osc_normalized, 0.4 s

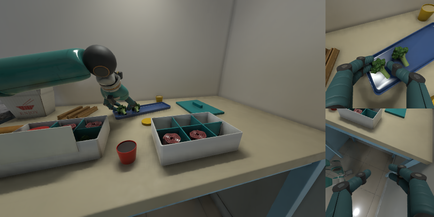R 404 -235 96, 33 56 -76, 93 -34 16, 39, tips 0 -29 146, 12 27 146, -12 28 147. L 479 432 33, 52 43 -74, 51 -85 -14, 30, tips 0 24 145, 12 -21 146, -12 -26 147. Base. Head 32 20. Camera 187 49 194, 80 49 -35, 53 -85 0

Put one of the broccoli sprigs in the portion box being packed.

[0.000, 0.000, 0.000, 0.000, 0.000, 0.000, 0.37, 0.000, 0.000, 0.000, 0.000, 0.000, 0.000, 0.000, 0.000, 0.000, -0.002, -0.005, 0.273, 0.000, -0.001, -0.014, 0.76, 0.000, 0.000, 0.000, 0.000, 0.000, 0.000, 0.000, 0.000, 0.000, 0.000, 0.000, 0.000, 0.000, 0.000]
